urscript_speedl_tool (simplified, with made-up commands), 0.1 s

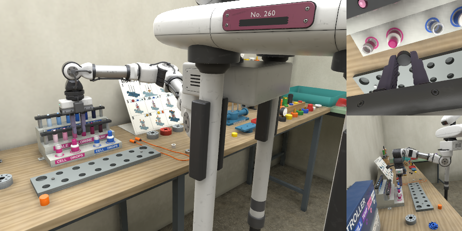R -362 321 914, 1 100 0, 81 -1 59, 22. Base. Camera 1292, 0 28 96, 100 0 0

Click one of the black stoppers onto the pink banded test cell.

speedl(in_tool([0.043, -0.208, -0.001, 0.06, -0.04, -0.18]), a=5)
rq_move(255)
set_base([0.000, 0.000, 0.00])
